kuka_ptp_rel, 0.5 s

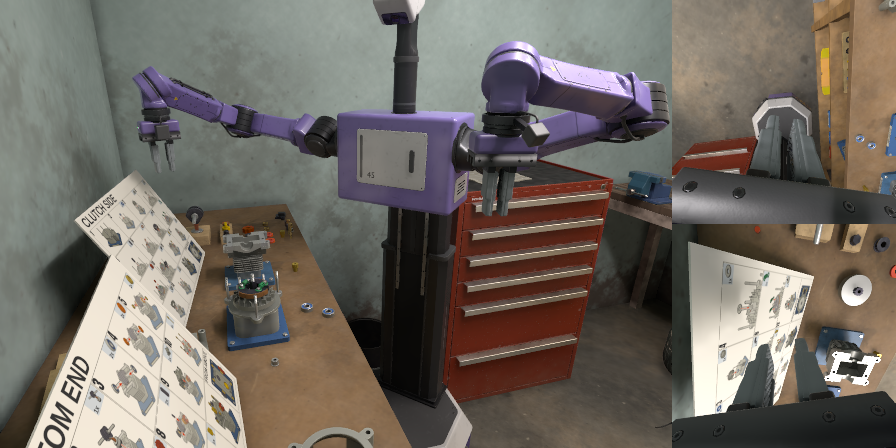R joints 148 83 52 91 -28 -142 -4, 432 -523 299, 0 1 -100, -92 40 0, 25. L joints 155 68 46 112 -21 -124 -71, 420 330 317, 0 0 -100, 48 -88 0, 13. Torso joints 784. Base. Camera 1124 463 534, -79 -50 -34, -53 85 -1

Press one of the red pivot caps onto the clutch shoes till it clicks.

R: PTP_REL {A1 1.48, A2 0.87, A3 -0.05, A4 -17.96, A5 -5.06, A6 -4.48, A7 -7.38}
